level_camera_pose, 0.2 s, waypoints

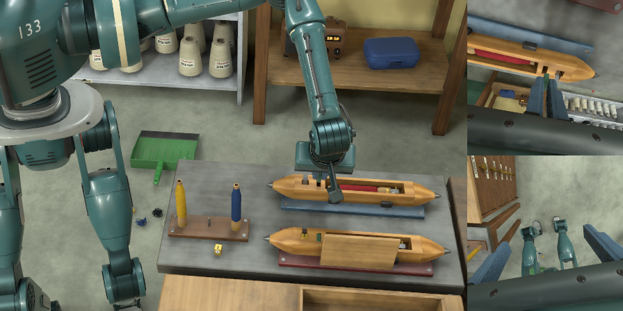R -426 761 669, 0 100 0, -98 0 -20, 110. L 181 991 937, 4 90 43, -100 0 8, 7. Base. Camera 1083, 0 71 71, 100 0 0
R394690417500600500402500480110 L545748484504590543400500508007 B500500500

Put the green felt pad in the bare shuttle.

L547749487505590544400501509000
